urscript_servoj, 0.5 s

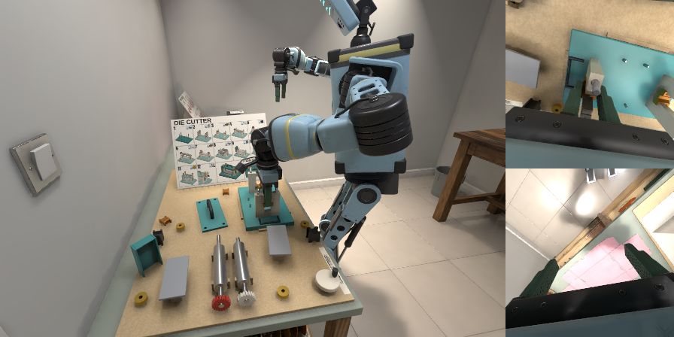R joints 105 47 -78 117 -79 102 -109, 382 -202 1144, 0 0 -100, 0 100 0, 110. L joints 107 101 -119 129 74 -74 -120, 244 460 930, 0 0 -100, 50 -87 0, 25. Torso joints 509. Base. Camera 39 1080 1359, 34 -83 -43, -93 -36 -3
servoj([1.8407, 0.8215, -1.3695, 2.0404, -1.3824, 1.7829, -1.8957]) # right
rq_move(0) # right
servoj([1.8668, 1.7621, -2.0828, 2.2489, 1.2999, -1.2872, -2.0861]) # left
rq_move(197) # left
set_torso([0.509])
set_base([0.000, 0.000, 0.0000])

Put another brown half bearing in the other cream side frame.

servoj([1.8216, 1.7319, -2.1274, 2.2177, 1.2558, -1.2021, -2.0693]) # left
rq_move(228) # left
